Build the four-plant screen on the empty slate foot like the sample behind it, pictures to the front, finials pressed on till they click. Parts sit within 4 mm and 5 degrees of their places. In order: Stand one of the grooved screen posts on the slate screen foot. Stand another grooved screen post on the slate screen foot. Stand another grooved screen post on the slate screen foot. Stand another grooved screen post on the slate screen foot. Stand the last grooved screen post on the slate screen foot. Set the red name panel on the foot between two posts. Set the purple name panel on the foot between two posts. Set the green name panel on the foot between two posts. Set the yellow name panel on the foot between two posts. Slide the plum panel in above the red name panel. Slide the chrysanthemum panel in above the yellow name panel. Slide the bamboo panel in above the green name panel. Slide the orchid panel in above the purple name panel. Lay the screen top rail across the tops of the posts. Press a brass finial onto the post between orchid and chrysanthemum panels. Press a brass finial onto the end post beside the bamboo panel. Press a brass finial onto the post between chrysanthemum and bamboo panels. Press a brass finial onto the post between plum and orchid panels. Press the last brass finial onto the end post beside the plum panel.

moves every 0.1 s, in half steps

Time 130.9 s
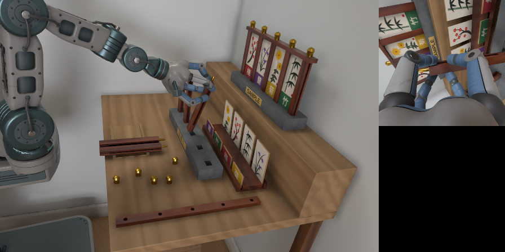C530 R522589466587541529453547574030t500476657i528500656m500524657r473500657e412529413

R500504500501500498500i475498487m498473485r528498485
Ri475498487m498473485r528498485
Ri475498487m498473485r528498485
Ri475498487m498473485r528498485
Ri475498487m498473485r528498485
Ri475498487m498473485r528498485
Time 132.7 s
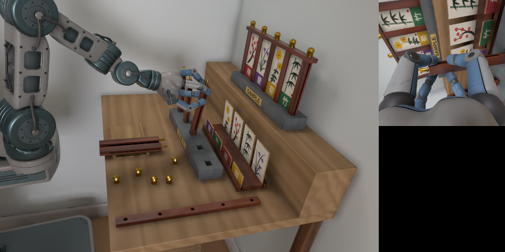C530 R518593468592528528460557572030t500475657i527500656m500525657r473500657e415530417

R468510519487500481500i476497488m497473485r528497485e506510536
R476510516491500485500i476497488m497473485r528497485
R483514510494500489500i476497488m497473485r528497485
R490520507i476497488m497473485r528497485
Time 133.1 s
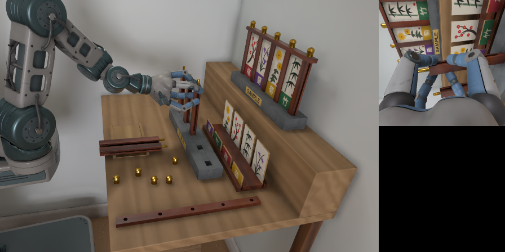C530 R514596471594520527466565568030t500475657i527500656m500524657r473500657e416532424

R497524503i476497488m497473485r528497485
R499524502i476497488m497473485r528497485
R499518502i476497488m497473485r528497485
R499510502i476497488m497473485r528497485
